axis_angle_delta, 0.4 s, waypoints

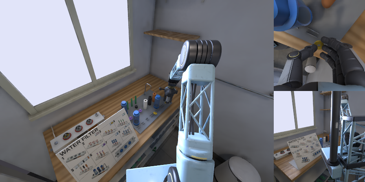R 723 -183 895, 2 0 -100, 90 -44 2, 13, tips 0 -18 175, 30 13 177, 0 18 179, -30 13 177. Base. Camera 25 195 1637, 76 -8 -64, -10 -99 0

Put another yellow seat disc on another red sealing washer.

position: -0.2 0.8 9.6; rotation: -0.54 0.59 0.60 0.8; gripper: 0.0; thumb: 0.0 0.3 -0.1; index: 0.0 0.0 0.0; middle: 0.0 -0.5 -0.2; ring: 0.0 0.0 0.0
base: 0.0 0.0 0.0
